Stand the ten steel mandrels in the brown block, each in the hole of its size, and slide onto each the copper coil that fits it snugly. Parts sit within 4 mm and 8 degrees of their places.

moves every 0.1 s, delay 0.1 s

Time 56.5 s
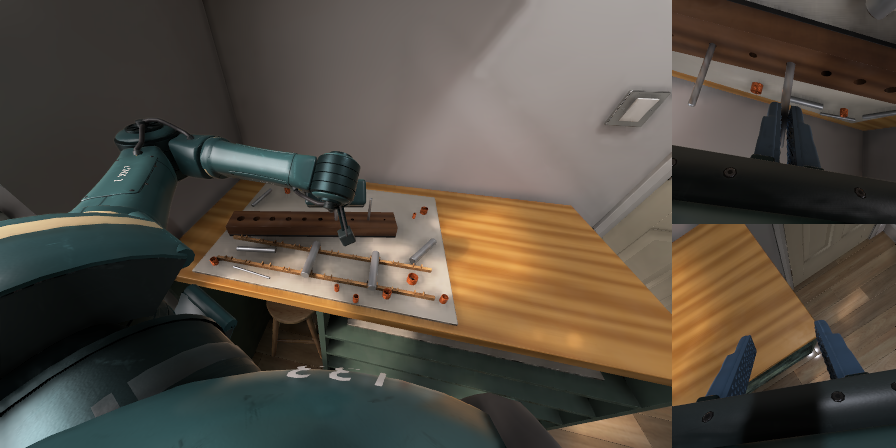C542 R638549271537577553582500443060e624532171 L503582357501571571400500502008e429542337 E535542

L500509500
L500509500
L500507499
L500505499
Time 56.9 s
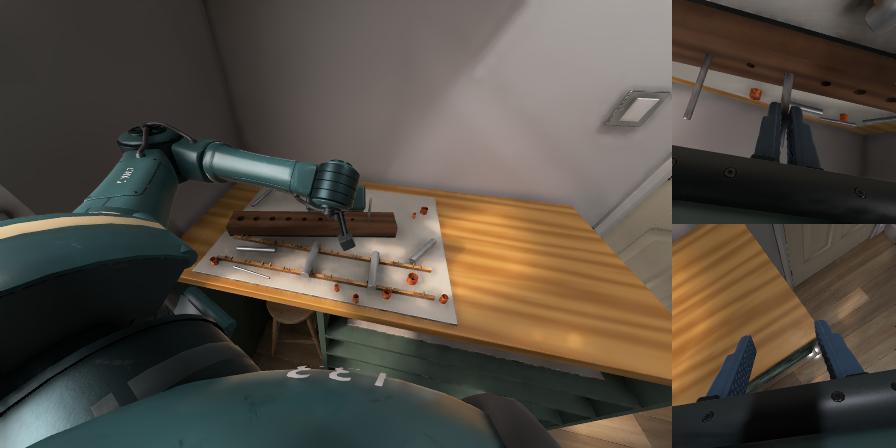C542 R638549271537577553582500443060e624532171 L503585357501571571400500502008e429543337 E535542

L500505500
L500505500
L500503500
hold
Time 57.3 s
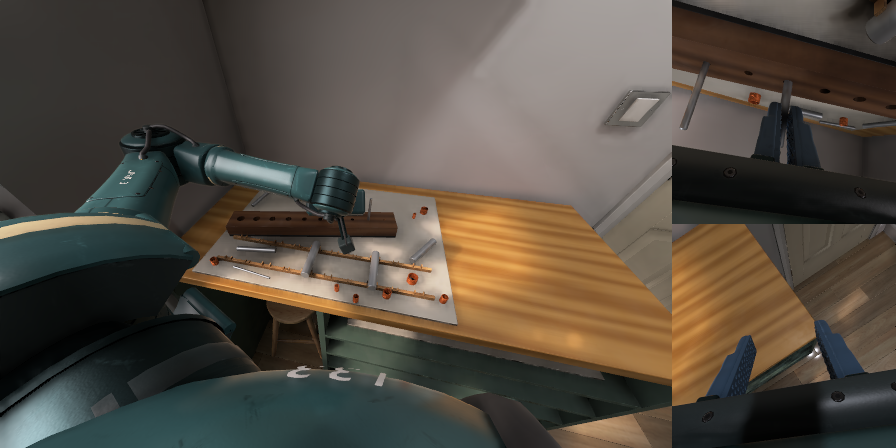C542 R638549271537577553582500443060e624532171 L503587357501571571400500502008e429544337 E535542

hold
L500501500500500500515
hold
hold
L500500500
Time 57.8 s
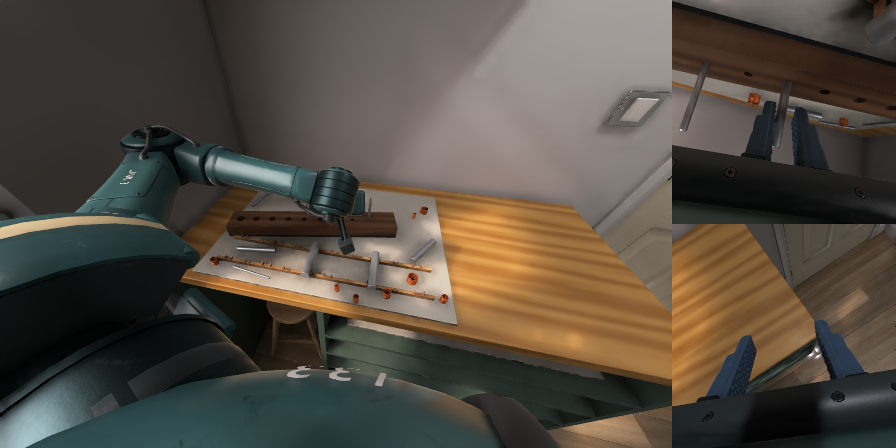C542 R638549271537577553582500443060e624532171 L503587357501571571400500502022e429544337 E535542

L500496496
L500487489499498498500
L502477487497492492500
L505470490495484484500
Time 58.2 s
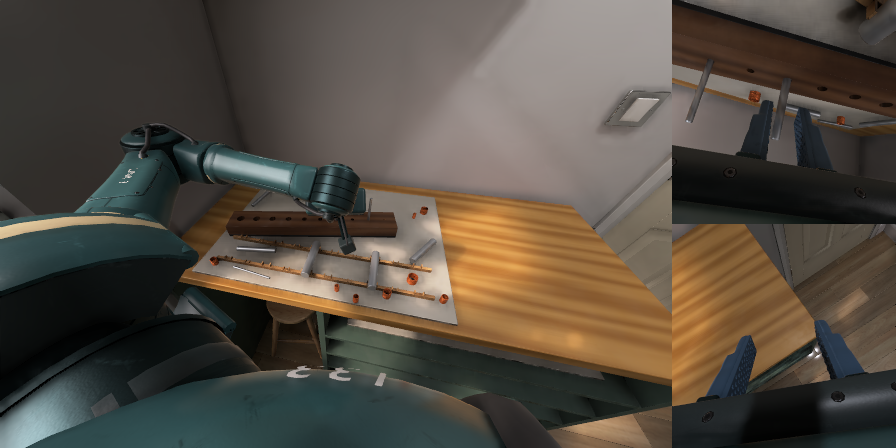C542 R638549271537577553582500443060e624532171 L503582354501572570400505497023e430542337 E535542

L506469500492475476500
L506473512490469470500
L504478524489465468500
L502484533488465468500
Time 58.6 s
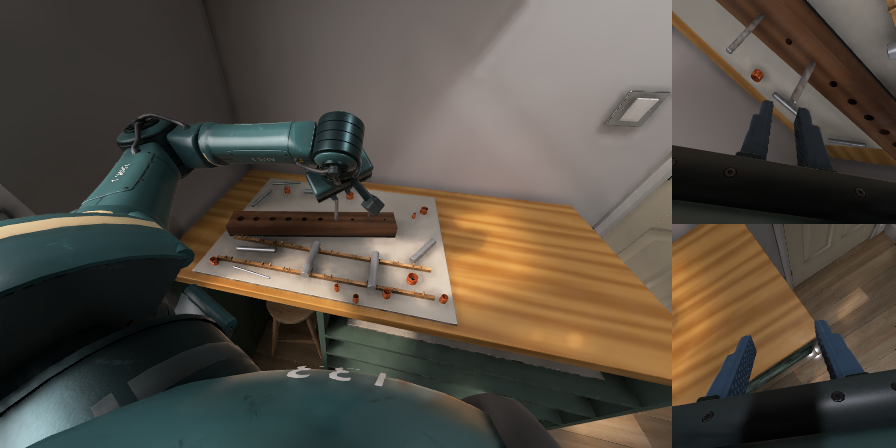C542 R638549271537577553582500443060e624532171 L505571357504580560419538455023e429540337 E535542

L498488540488465469500
Re500501500 L494491545488467471500e487500494
L489493549488469473500
L485495552488472475500
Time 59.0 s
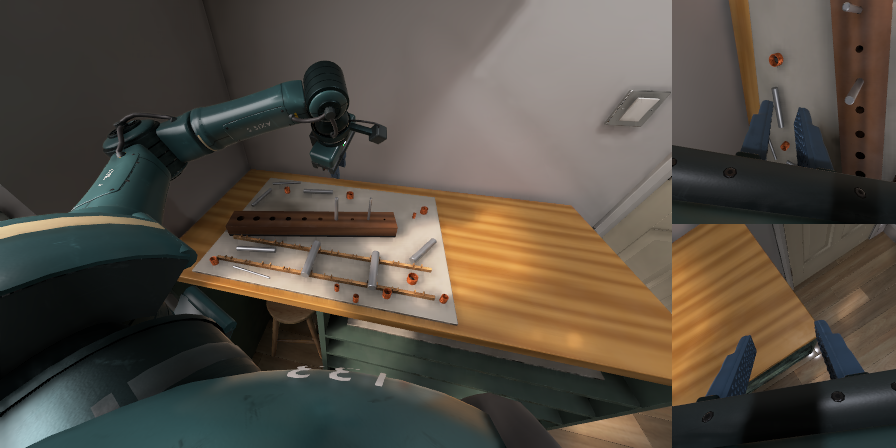C542 R638549271537577553582500443060e624532171 L503566376513587548470550419023e425540335 E535542

L480500552488476477500
L476503551488480479500
L471506548488485481500
L468510544488489482500
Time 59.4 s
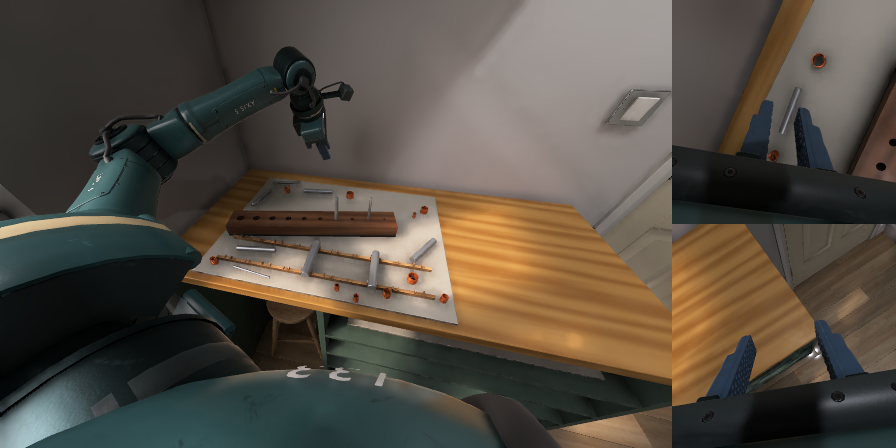C542 R638549271537577553582500443060e624531171 L494567397527589537511536407023e421542334 E535542

L464514537488494484500
L461517530489498486500
L460520523489503488500
L459524516489507489500
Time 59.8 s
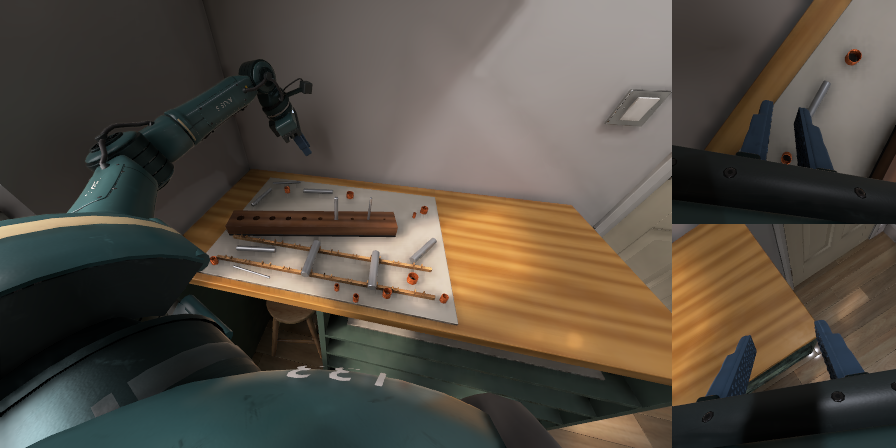C542 R638549271537577553582500443060e624532172 L479574410544587523520516403023e420545333 E535542

L460526511490509490500
L466527506492508493500
L474525502494507495500
L484522500497505497500
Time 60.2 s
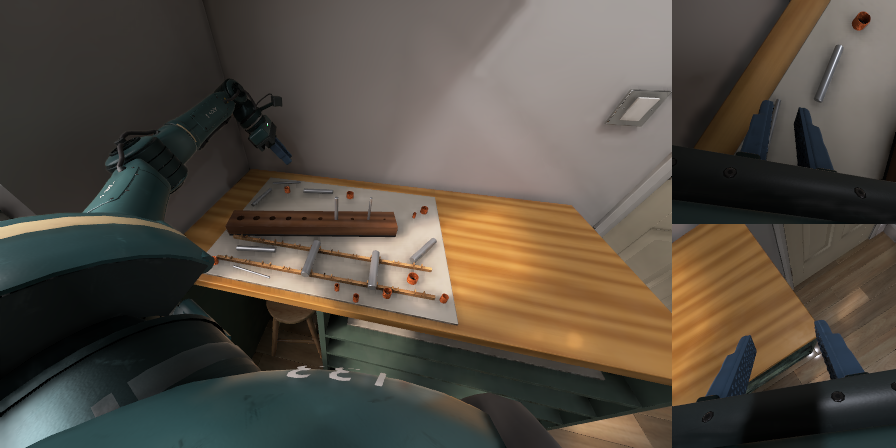C542 R638549271537577553582500443060e624532171 L465584413556582506509501400023e425547335 E535542

L492515500499503499500
hold
L499501500
hold
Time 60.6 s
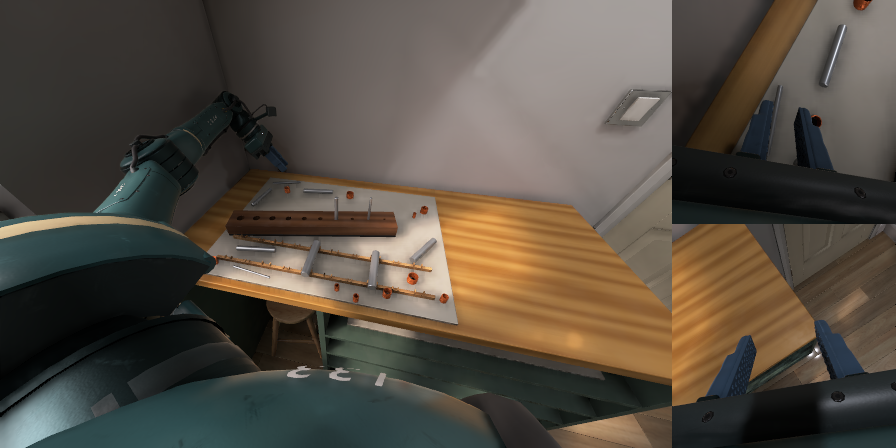C542 R638549271537577553582500443060e624532171 L463588413557582504506500400023e427548336 E535542

hold
hold
L500507501
L499514502500501500500
L499520502499502500500
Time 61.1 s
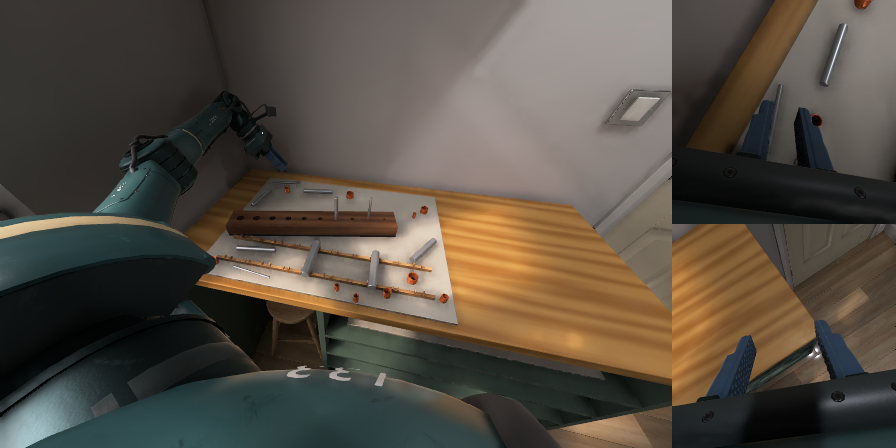C542 R638549271537577553582500443060e624532172 L463590414557582504506500400023e428549336 E535542

L499522501
L500521501500501500500
L499519501
L500515501
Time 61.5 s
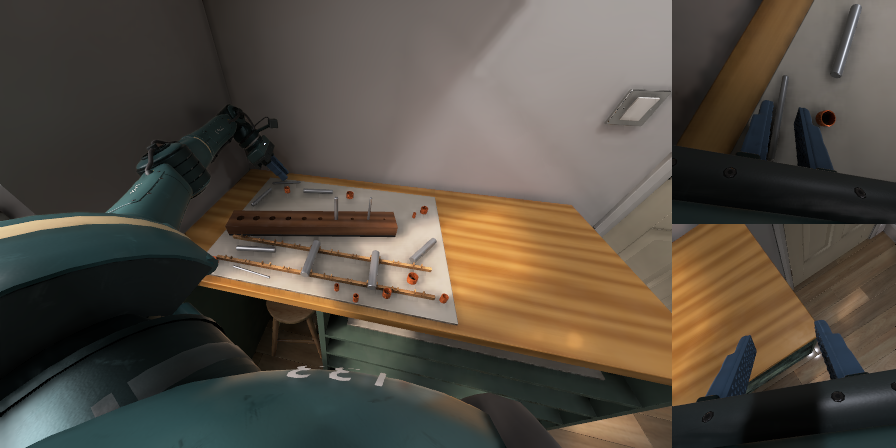C542 R638549271537577553582500443060e624531172 L462598414557582502504500400023e433551338 E535542

L500513500
L500507500
hold
hold
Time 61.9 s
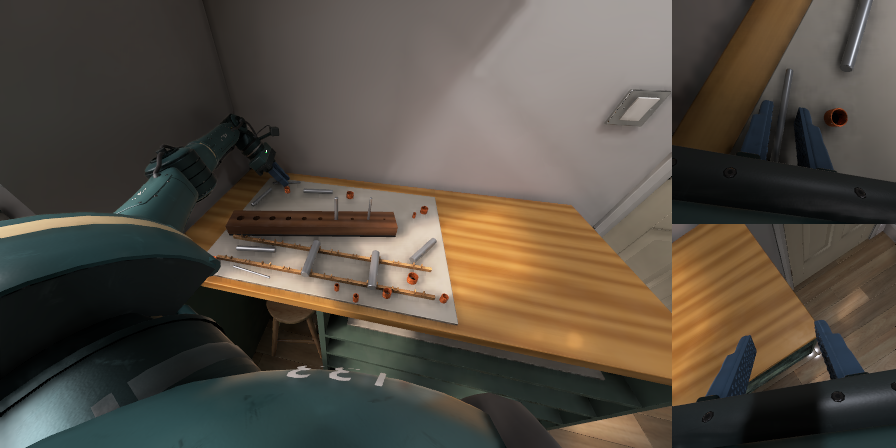C542 R638549271537577553582500443060e624532172 L462602414558582503504500400023e433553338 E535542

L494494498500500502500
L488485495499500505500
L487481488499500512500
L491483481499500518500
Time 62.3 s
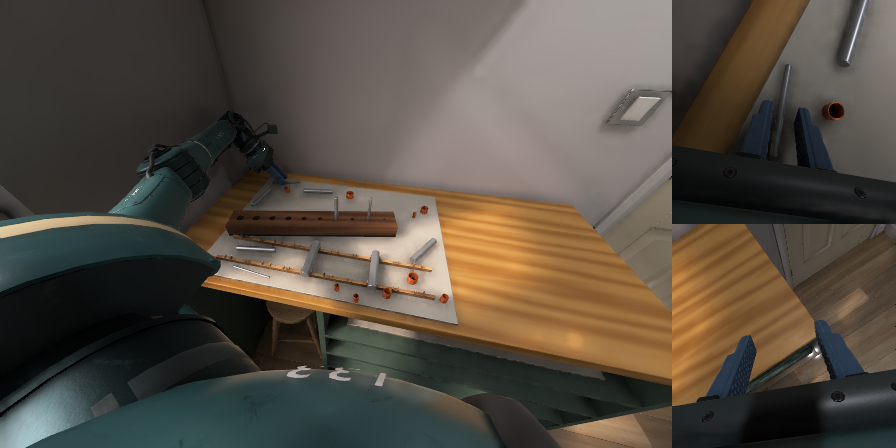C542 R638549271537577553582500443060e624531171 L459598413553585502504500400023e427551336 E535542

L494489476499500521500
L498493476499500521500
L500494480499500516500
L501493487499500509500
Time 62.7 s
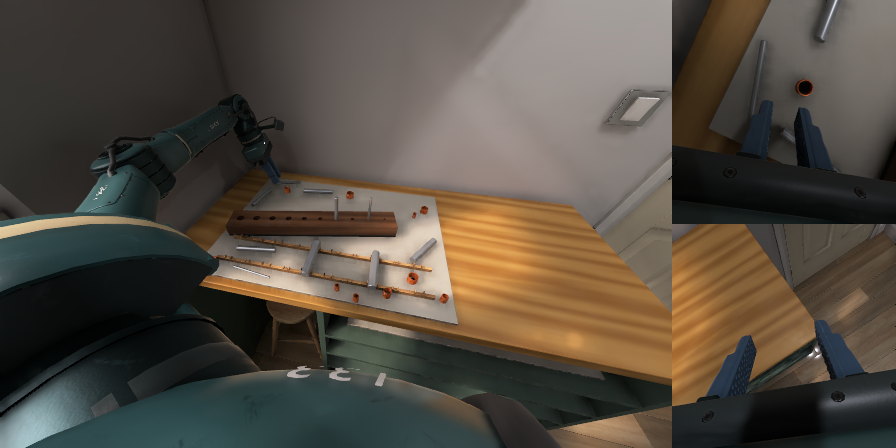C542 R638549271537577553582500443060e624532172 L457595405530595502505500400023e418548332 E535542

L503492500500500498500
L507491512500501488500
L509491522501501480500
L511492527501500477500
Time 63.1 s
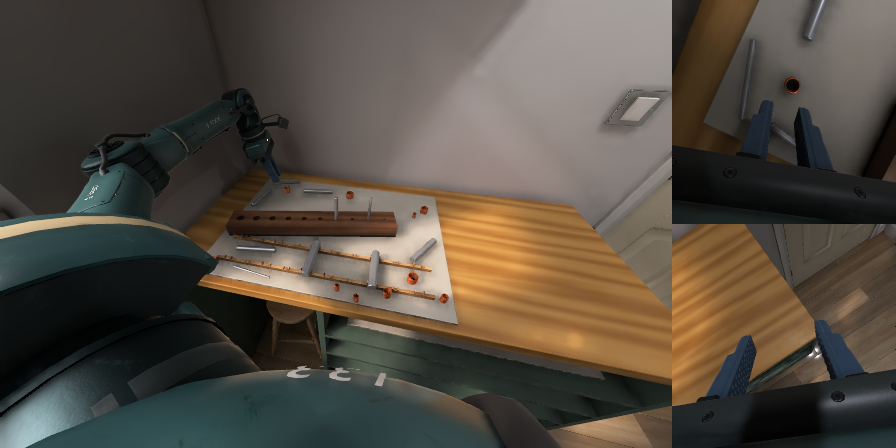C542 R638549271537577553582500443060e624531172 L458591404529596501505500400023e418547332 E535542

L509494525501500479500
L507496519501500484500
L503498510501500492500
hold
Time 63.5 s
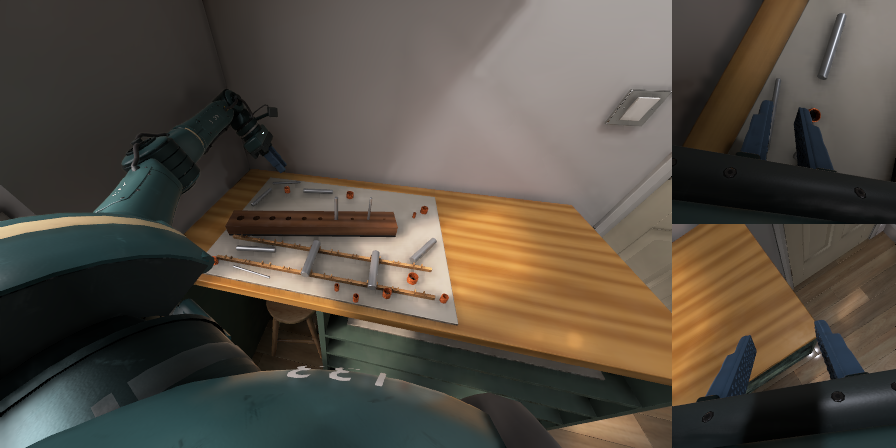C542 R638549271537577553582500443060e624531171 L462588414557582502504500400023e431547338 E535542

hold
hold
L500507500
L500515500500499500500
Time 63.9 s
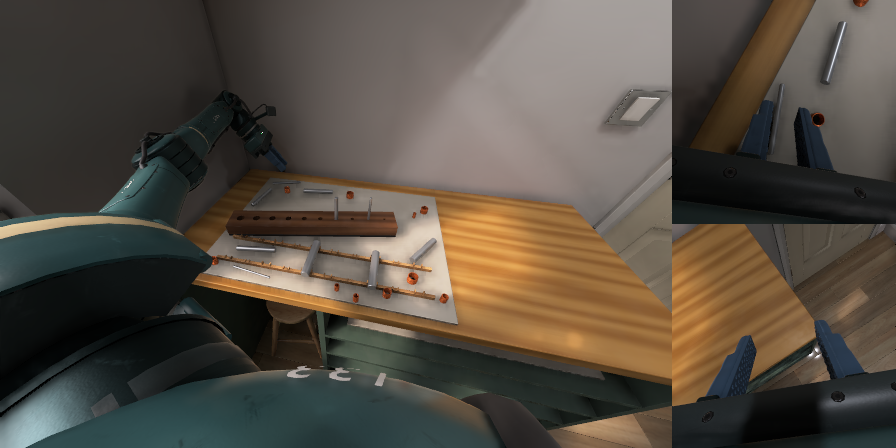C542 R638549271537577553582500443060e624532172 L462588414557582502504500400023e431547338 E535542

L500520501
L499522500
L500520500
L500518500
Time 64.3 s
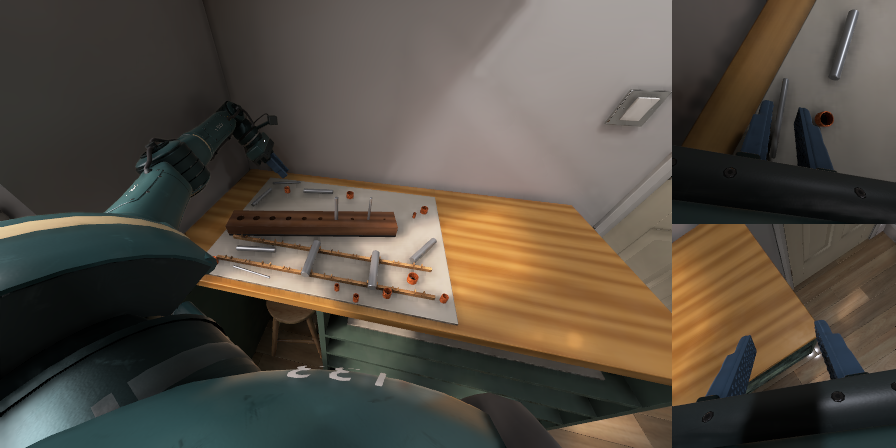C542 R638549271537577553582500443060e624531171 L462596414557582503505500400023e432550337 E535542

L500515500
L500513500
L500507500
L500503500
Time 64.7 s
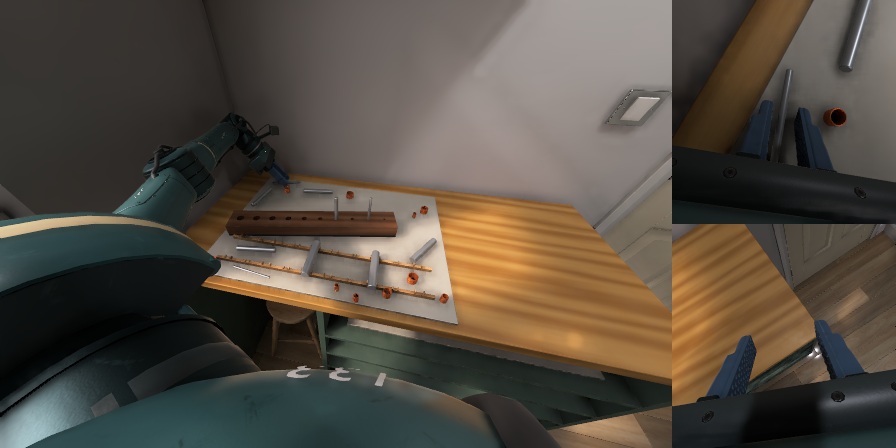C542 R638549271537577553582500443060e624532172 L462602414558582503505500400023e433553338 E535542

hold
hold
L500503500500500501477
hold
hold
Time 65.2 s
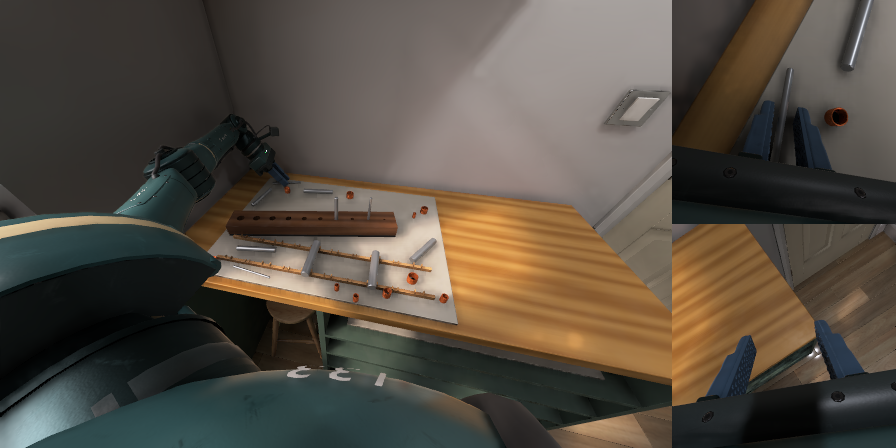C542 R638549271537577553582500443060e624532172 L462602414557582503505500400012e433553338 E535542

hold
hold
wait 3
L503492500
L507482500500499501500
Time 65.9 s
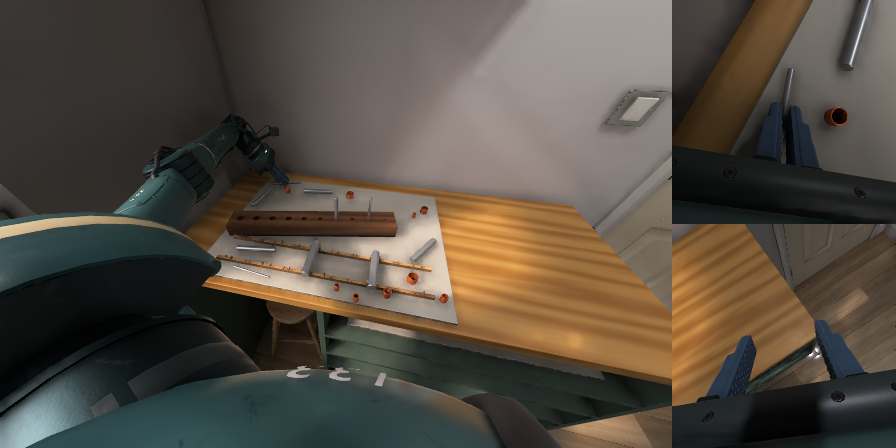C542 R638549271537577553582500443060e624532172 L462602414557582503505500400006e432553337 E535542

L517478499502497503500
L527481497505495504500
L535485493508497505500
L539488487512500506500
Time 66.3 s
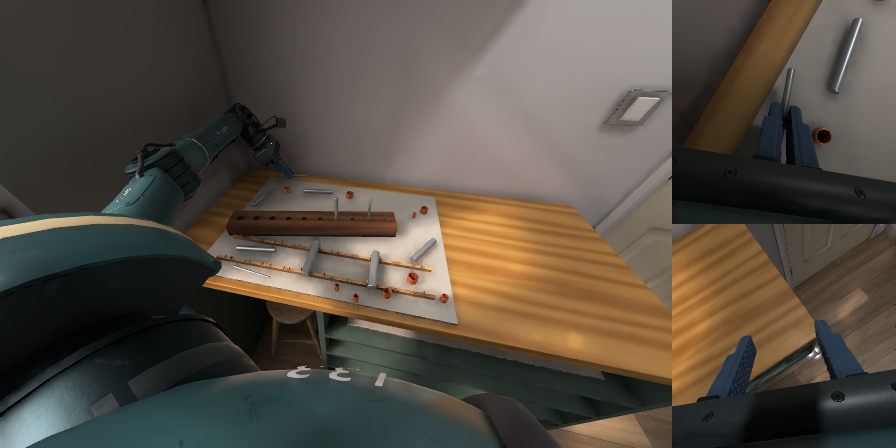C542 R638549271537577553582500443060e624531172 L471594413553584510509505401006e424552334 E535542

L544490481515504507500e479495488
L545490474519508508500e481492490
L545487469523513510500e485492492
L541487465525516512500e491496495
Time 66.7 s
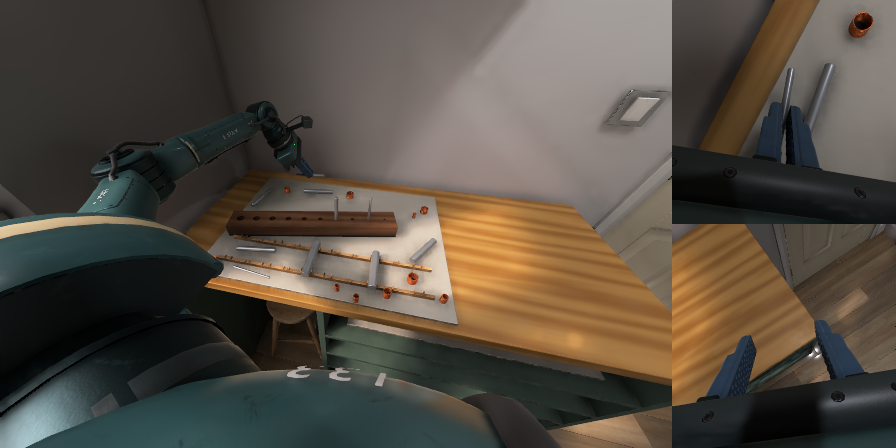C542 R638549271537577553582500443060e624532172 L488590404545585527501530405006e416549330 E535542

L539487462526519515500
L535489462525519519500
L532488461525520522500
L528488462524520525500
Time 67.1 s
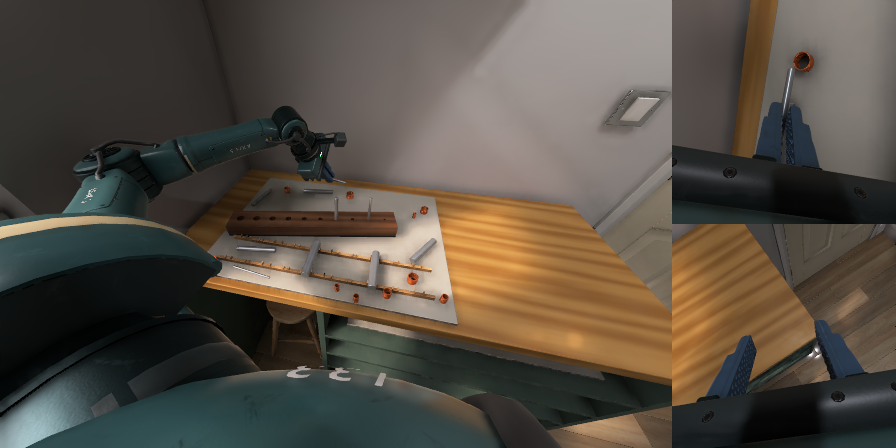C542 R638549271537577553582500443060e624532171 L503585389535581548467558426006e417549330 E535542

L523489461523521528500
L520489460522521531500
L515490460520520533500
L510492460519520536500e536495515
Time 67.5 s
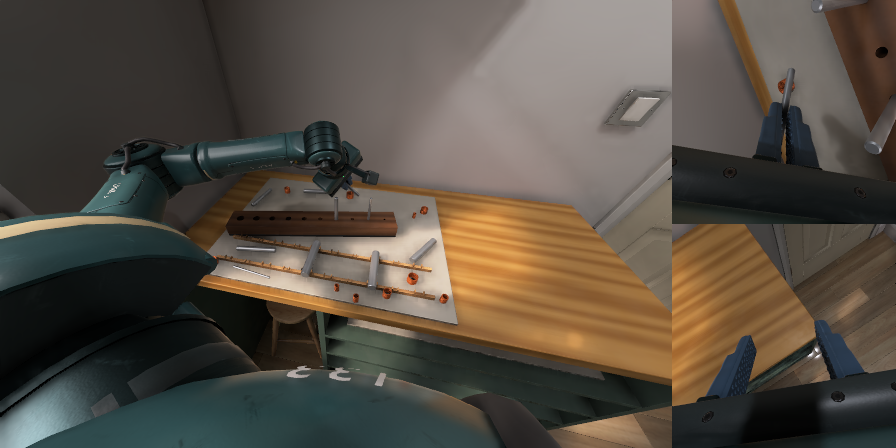C542 R638549271537577553582500443060e624532171 L512580372520573566425555462006e427549336 E535542

L506494463517519536500e537492513
L502496469514517534500e533486511
L499500478511513529500e527478509
L498503491507509521500e519478504
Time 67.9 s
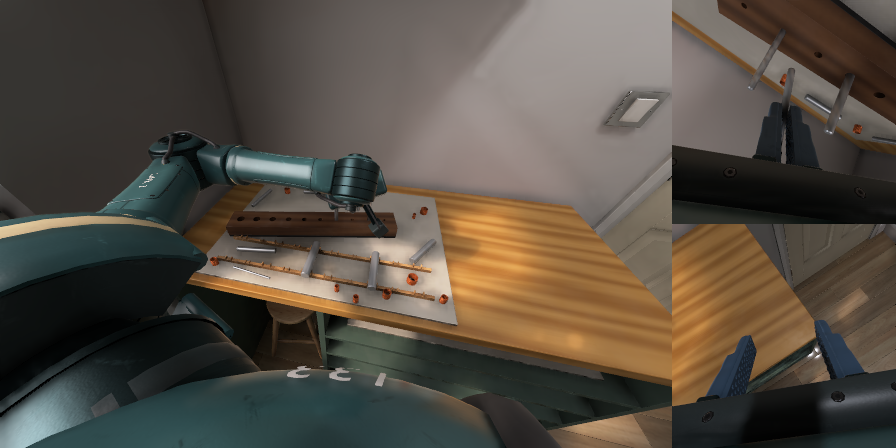C542 R638549271537577552582500443060e624532172 L514578358506561579401516495006e441543341 E535542

L498505501504505512500e510483501
L498505503501502506500
hold
L500500500500500500500
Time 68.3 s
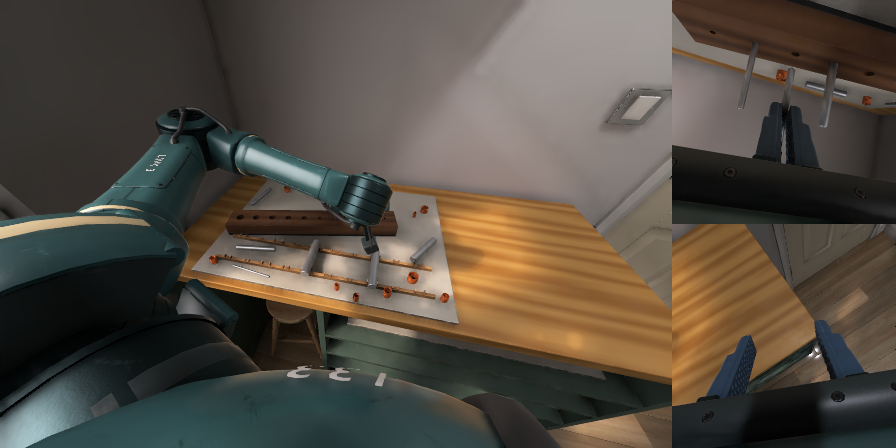C542 R638548271537577553582500443060e624531172 L513579357501557582400500502006e443538341 E535542

hold
hold
L500505497
L500509495e503499501
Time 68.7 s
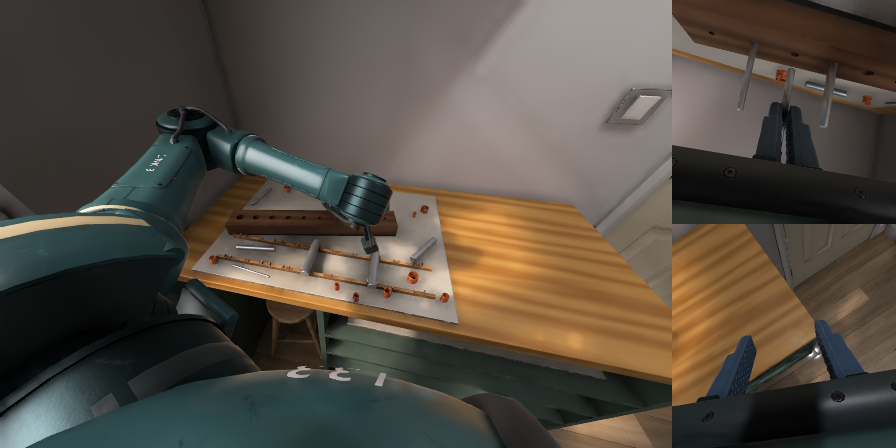C542 R638548271537577553582500443060e624531172 L513579357501557582400500502006e443538341 E535542

L500509497e503494501
L500506501e502493500
L500505504e500495500
L500504504e499495500
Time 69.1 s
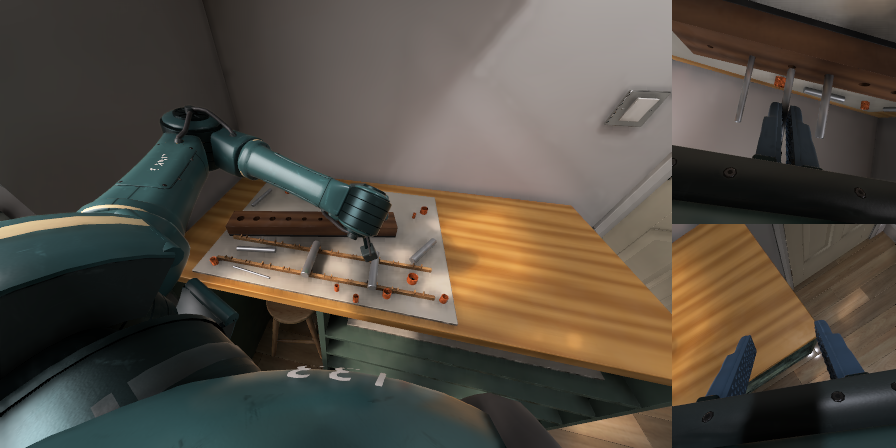C542 R638549271537577553582500443060e624532172 L513583357501557582400500502006e444537341 E535542

L500504502e501495500
L500505499e503497500
Le503498500
hold
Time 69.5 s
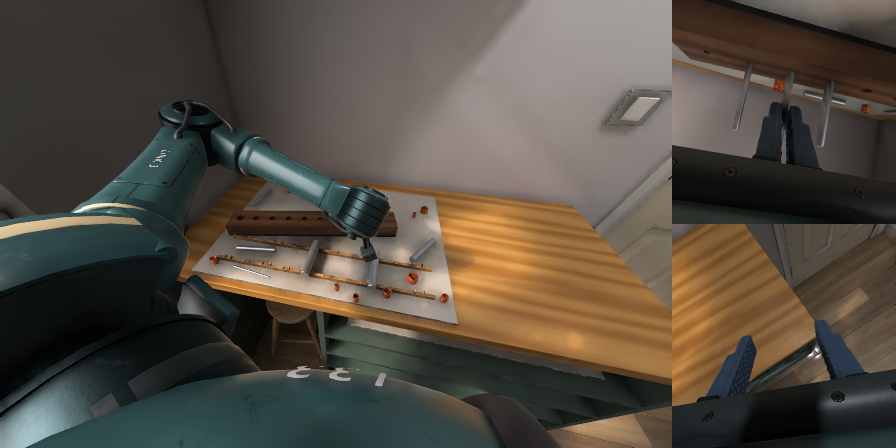C542 R638549271537577553582500443060e624531171 L513585357501557582400500502006e445535341 E535542

L500500500
hold
hold
L500503500
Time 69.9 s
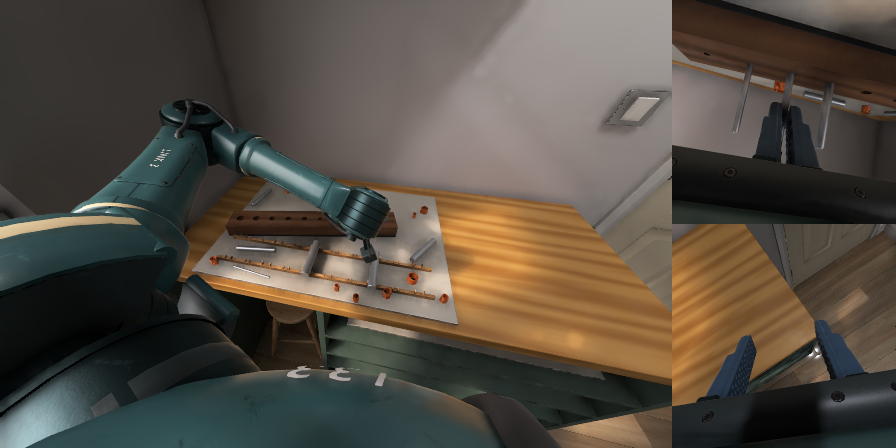C542 R638549271537577553582500443060e624531171 L513585357501557582400500502006e445535341 E535542

L500507500
L500510500
L500509500
L500507500
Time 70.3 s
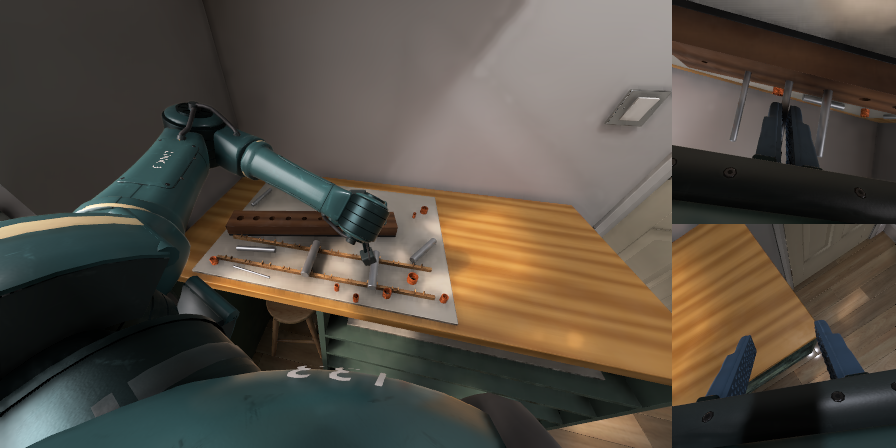C542 R638549271537577553582500443060e624532171 L513588357501557582400500502006e446537341 E535542

L500505500
L500505500
L500505500
hold
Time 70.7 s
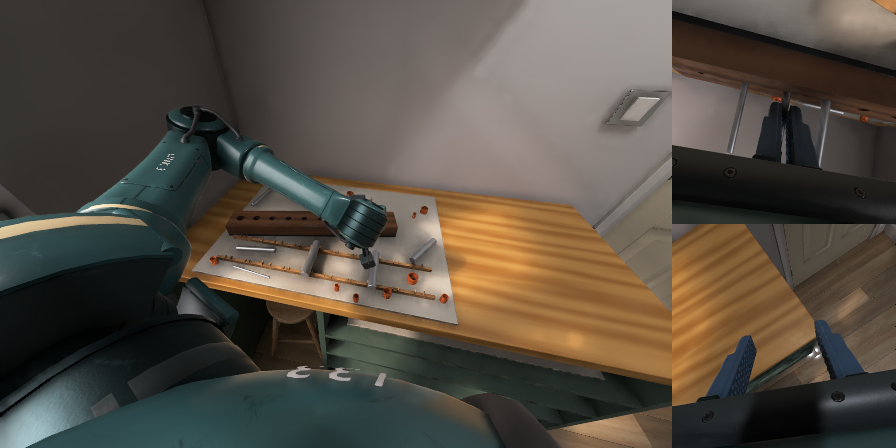C542 R638549271537577553582500443060e624531171 L513591357501557582400500502006e446538342 E535542

hold
hold
L500502500499500500520
hold
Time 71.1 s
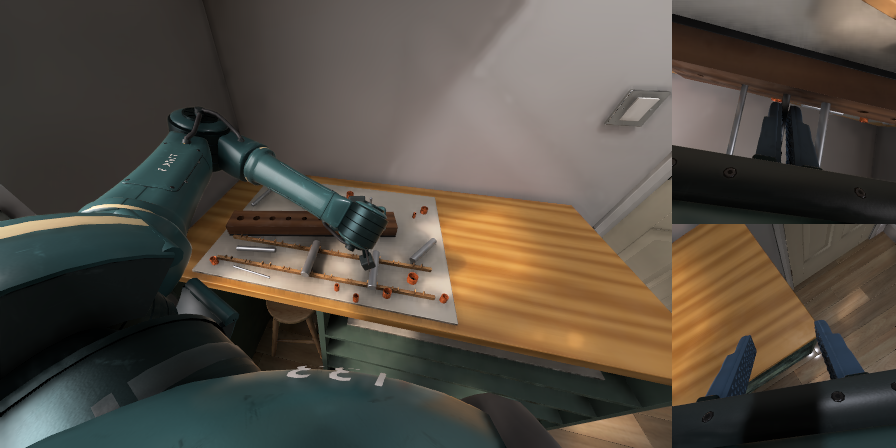C542 R638549271537577553582500443060e624532172 L513591357501557582400500502007e446538342 E535542

hold
hold
hold
hold
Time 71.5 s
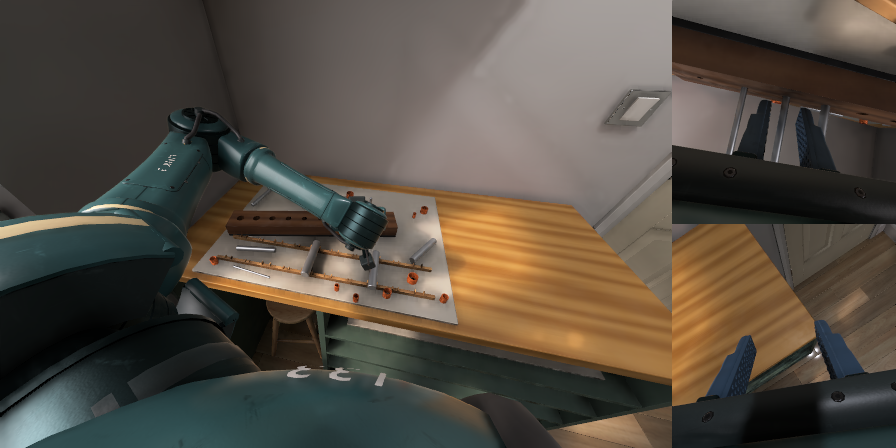C542 R638549271537577553582500443060e624532171 L513591357501558582400500502026e446538342 E535542

L501495495500500499500
L501487487499500497500e500492500
L503475482496499489500e493480498
L505461481492498479500e479477494
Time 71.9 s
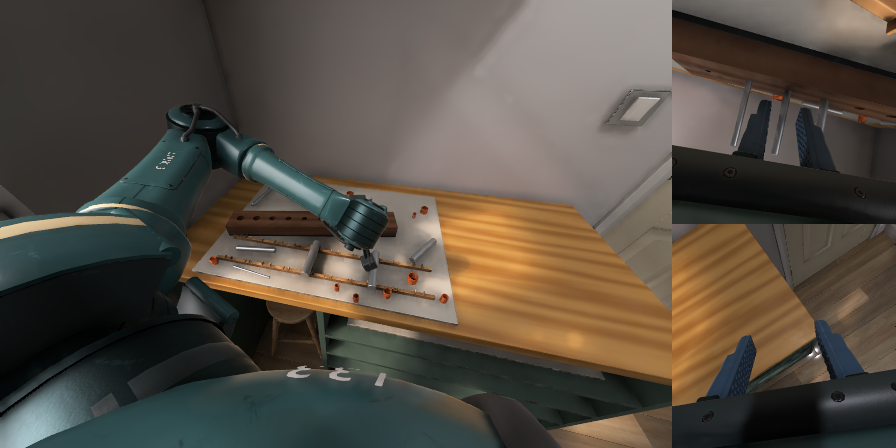C542 R638549271537577553582500443060e624532171 L513588354503559581400503502026e446537342 E535542

L505454487487495470500
L505452496481493465500
L503456506477491465500
L501459513474489468500
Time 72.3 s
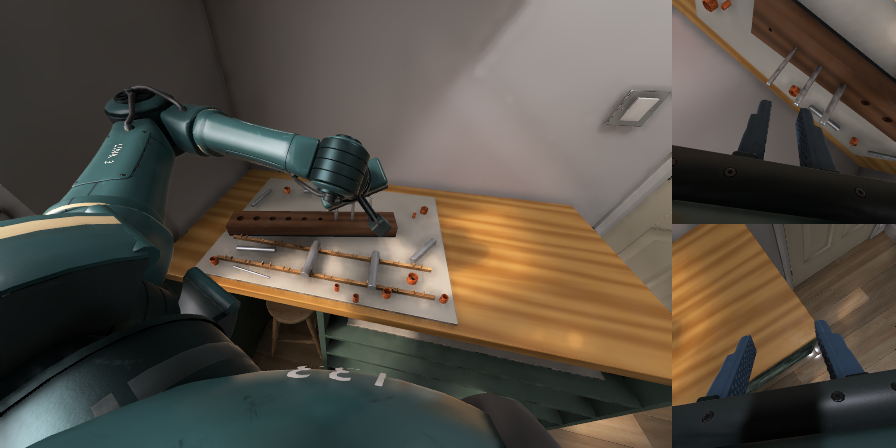C542 R638549271537577553582500443060e624532171 L515567350528570565414548485026e428530336 E535542

L498463519471487471500
L495468523470486474500
L490473528468484478500
L486478532467483482500
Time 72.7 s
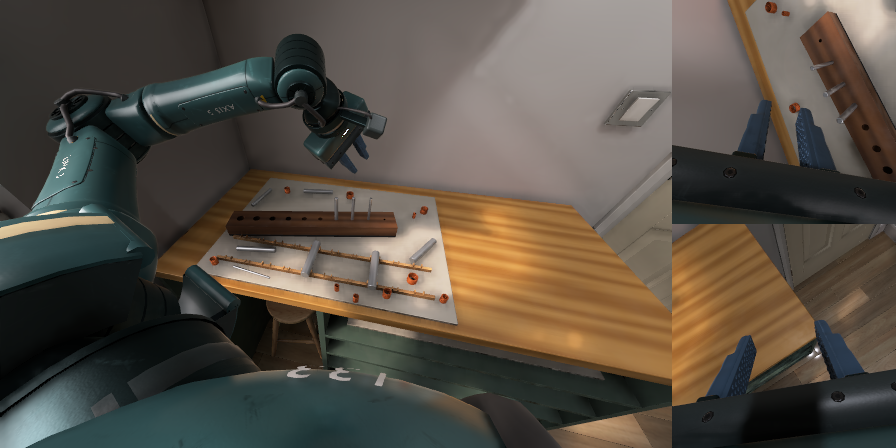C542 R638549271537577553582500443060e624532171 L514553360545580540443560445026e417532330 E535542

L483484535468483486500
L479490538469483490500
L474495542469482493500
L471502545470482496500
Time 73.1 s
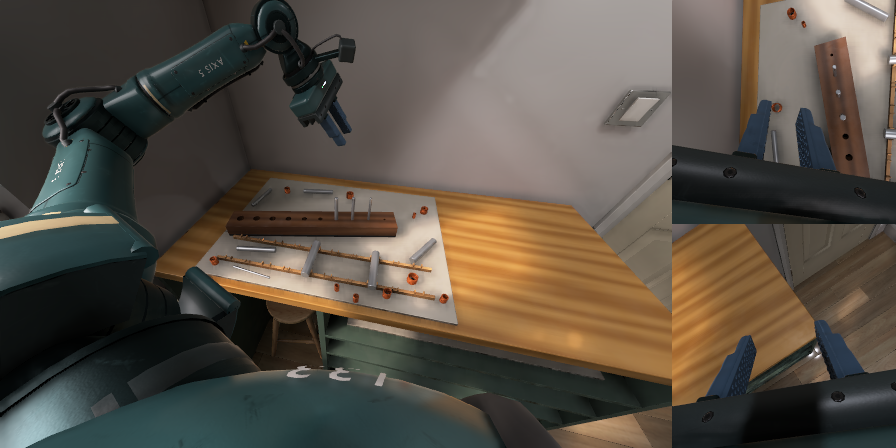C542 R638549271537577553582500443060e624532171 L505548375552584514469534411026e418532331 E535542

L467511546472482497500
L464520545475484498500
L462531540480487497500
L463542533485491495500
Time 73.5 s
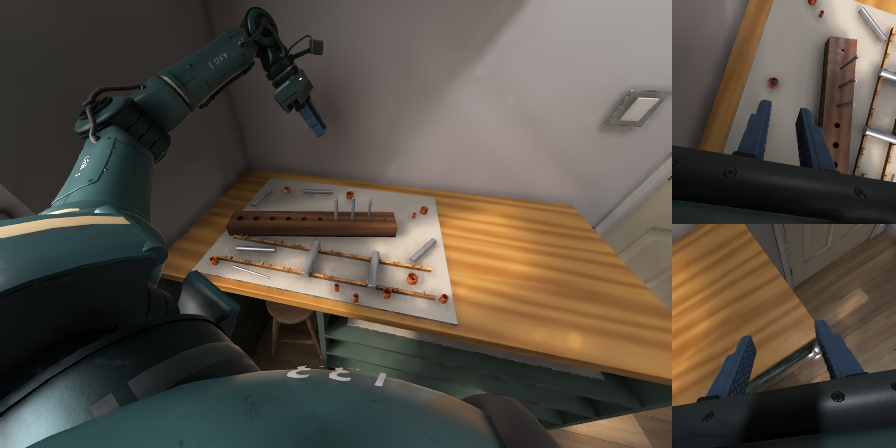C542 R638549271537577553582500443060e624532171 L491555394554584494491499400026e425533335 E535542

L466551523492495493500
L470557515498499491500
L476556508503501490500
L485550503506502491500
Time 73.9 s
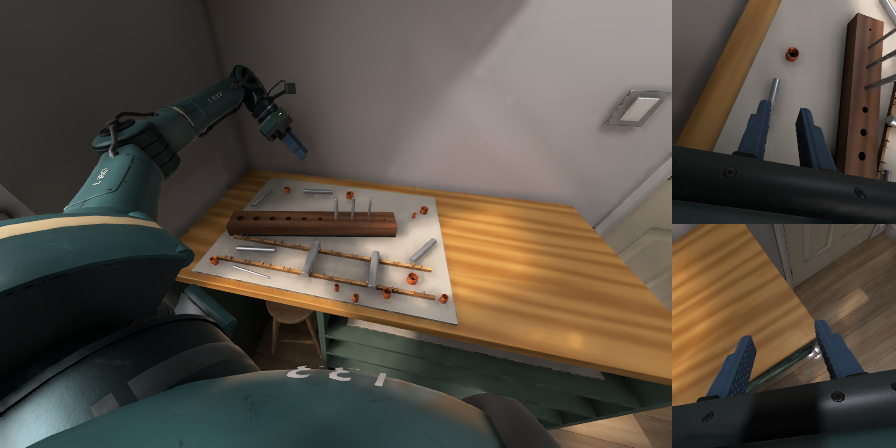C542 R638549271537577553582500443060e624532171 L479577401565576491494493400026e422543334 E535542

L494541500506502493500e487514492
L501529499504501495500e492507494
L503517499
L502508499
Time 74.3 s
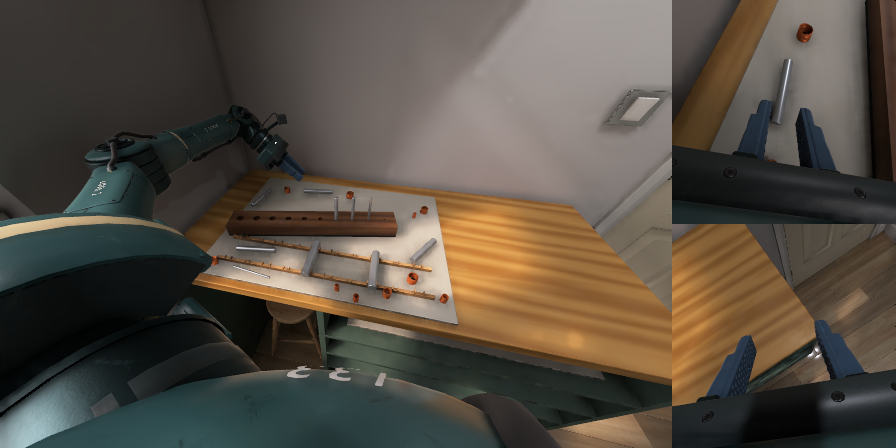C542 R638549271537577553582500443060e624531171 L478590401570571494492499400026e418547331 E535542

hold
L501500500501500500500
hold
L500500500500500500500
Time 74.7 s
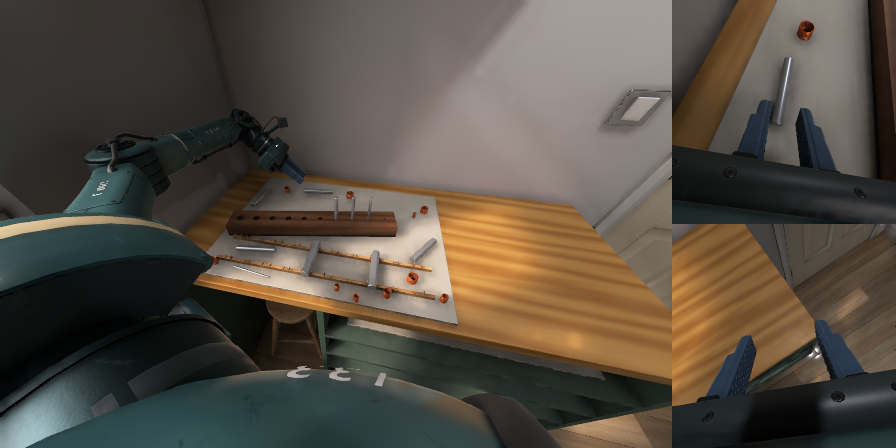C542 R638549271537577553582500443060e624531172 L478591400571571494492500400026e418547331 E535542

L503502500500500500504
L510507499
L517513499
L520517498
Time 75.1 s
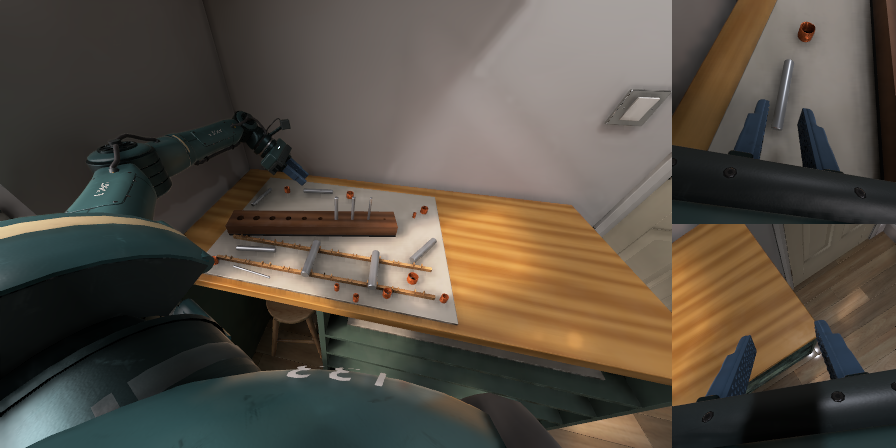C542 R638549271537577553582500443060e624531172 L481593400571571494492500400030e418547332 E535542

L519517498500501500500
L516515498
L512514499
L507512500
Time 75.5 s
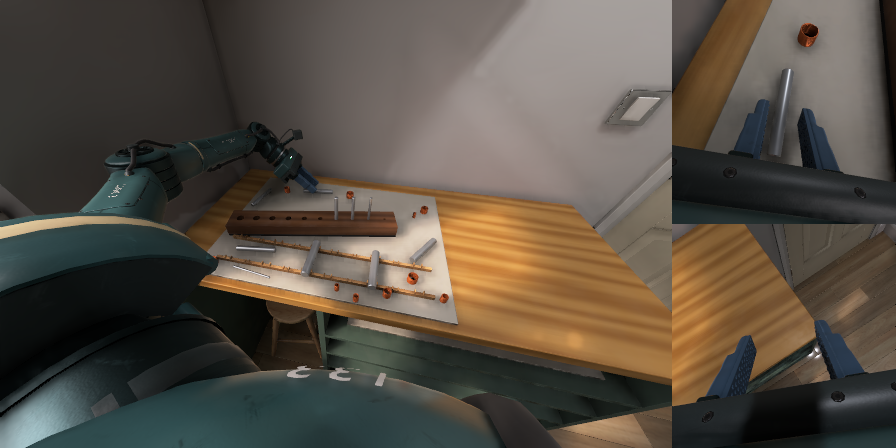C542 R638549271537577553582500443060e624531172 L489600399571571493491500400030e422550333 E535542

L504509500
L501504500
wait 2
L500502500500500501470
hold
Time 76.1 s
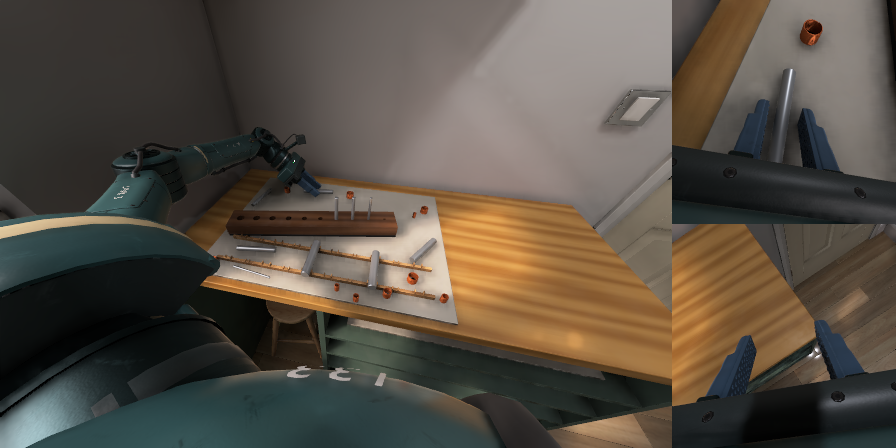C542 R638549271537577553582500443060e624532172 L490602400571570494491500400030e423551334 E535542

hold
hold
hold
hold
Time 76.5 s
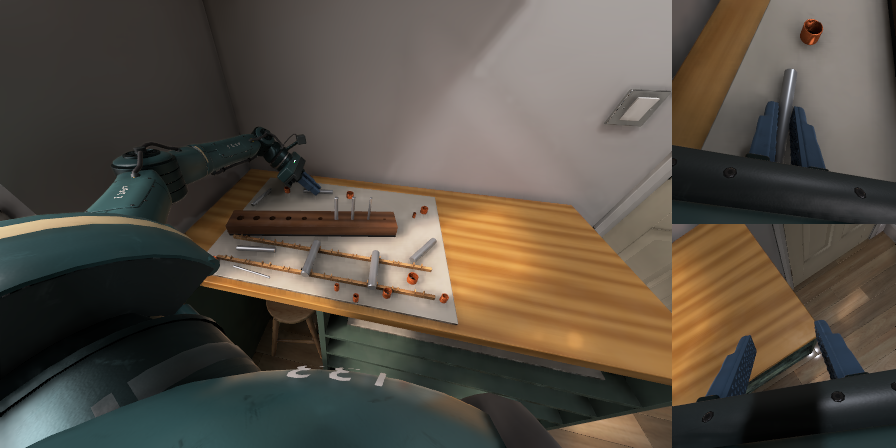C542 R638549271537577553582500443060e624531172 L490602400570571494491500400013e423551334 E535542

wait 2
L502490501501500500500
L505477502504499501500
L512460504512498504500
L518452505519498508500
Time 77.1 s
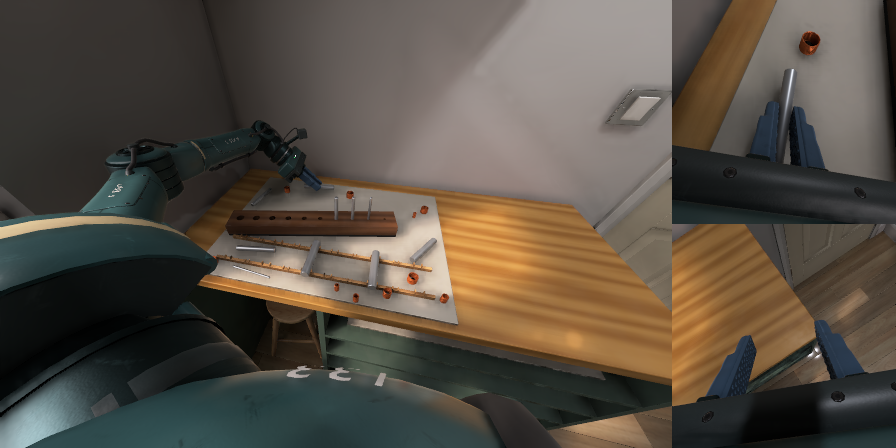C542 R638549271537577553582500443060e624531171 L492594400568573500492507401013e420548333 E535542

L523449507522499512500
L525450507523500515500
L525452506522501519500
L521455505520502522500
